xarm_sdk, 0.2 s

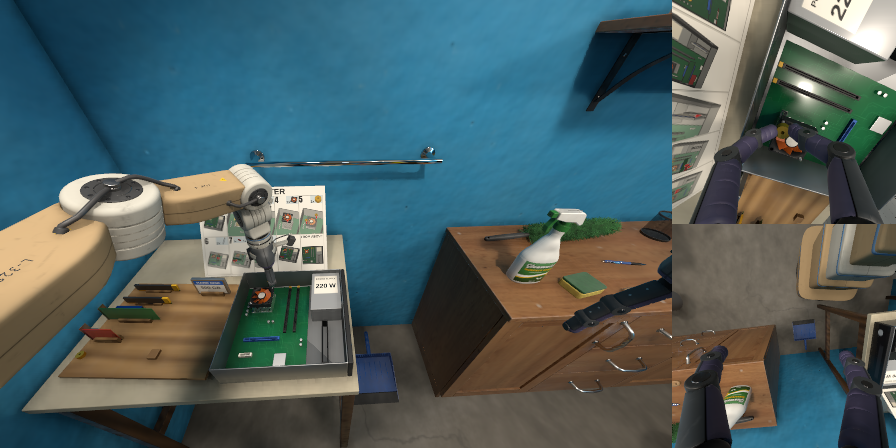R 300 -365 1108, 0 0 -100, 0 100 0, 126, tips 0 -74 146, 0 74 147. L 500 243 877, 0 0 -100, -83 -55 0, 11, tips 0 12 146, 0 -15 146. Base. Camera 107 8 1396, 79 9 -61, 11 -99 0
right.set_servo_cartesian([299.6, -365.3, 1108.3, -180.0, -0.1, 180.0])
right.set_gripper_position(850)
right.move_thumb(0.0, -74.4, 146.1)
right.move_index(0.0, 73.7, 146.7)
left.set_servo_cartesian([499.7, 243.3, 876.5, -180.0, 0.2, -56.4])
left.set_gripper_position(71)
left.move_thumb(0.0, 12.3, 145.8)
left.move_index(0.0, -14.8, 146.4)
base.move(0.0, 0.0, 0.0)

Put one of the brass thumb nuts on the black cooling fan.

right.set_servo_cartesian([299.6, -364.7, 1108.7, -179.9, -0.1, 180.0])
right.move_index(0.0, 73.6, 146.8)
left.set_servo_cartesian([500.3, 245.0, 870.8, -180.0, -0.2, -56.4])
left.set_gripper_position(0)
left.move_thumb(0.0, 1.8, 141.6)
left.move_index(0.0, 1.3, 140.2)
